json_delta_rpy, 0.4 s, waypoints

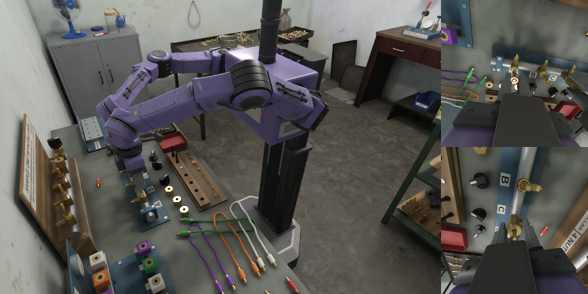R 586 -51 938, 0 0 -100, 92 39 0, 36. L 582 110 970, 0 -1 -100, 1 -100 1, 16. Base. Camera 634 740 1548, -37 -70 -61, -88 48 -1

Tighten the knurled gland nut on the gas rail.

{"right": {"position": {"x": -1.0, "y": -0.8, "z": -0.7}, "rotation": {"roll": 0.0, "pitch": 0.1, "yaw": 58.8}}, "left": {"position": {"x": -0.1, "y": 0.0, "z": 0.0}, "rotation": {"roll": 0.4, "pitch": 0.5, "yaw": -0.6}, "grip": 0.00}, "base": {"forward": 0.0, "left": 0.0, "turn_left": -0.1}}
